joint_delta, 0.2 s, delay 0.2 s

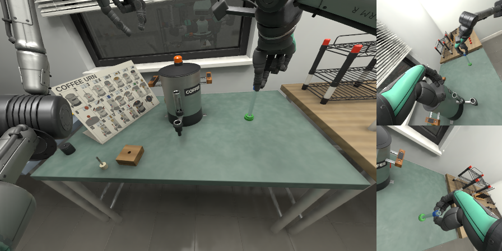R joints 114 17 -72 85 -122 104 -108, 608 -19 1015, -1 0 -100, 97 -26 -1, 8, tips 14 34 124, 24 59 125, 6 56 125, -10 43 56, -22 42 51. L joints 100 42 -14 75 84 -110 -21, 558 302 1171, 16 -20 -97, -61 75 -26, 20, tips 15 -30 124, 24 -64 126, 7 -64 125, -10 -40 66, -21 -39 59. Torso joints 136. Base. Head 20 24. Camera 208 32 1181, 71 31 -63, 33 -94 -9

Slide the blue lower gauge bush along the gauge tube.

R500501500501500500500492t503513496i497487495m500498499r500500500l500500500 L500500500501500500501501t500500500i501500500m500499500r500500500l500500499 B511501471 E500500
